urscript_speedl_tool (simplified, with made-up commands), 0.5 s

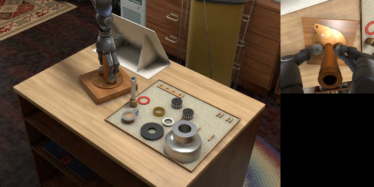R -158 1060 1545, -1 100 1, 52 1 -85, 82, tips 0 -53 176, 15 51 178, -15 51 178. Base. Camera 1175, 0 62 78, 100 0 0

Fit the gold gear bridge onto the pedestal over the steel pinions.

speedl(in_tool([-0.001, -0.001, -0.100, 0.00, 0.00, 0.00]), a=5)
rq_move(117)
set_thumb([0.000, 0.000, 0.000])
set_index([0.000, 0.000, 0.000])
set_middle([0.000, 0.000, 0.000])
set_base([0.000, 0.000, 0.000])
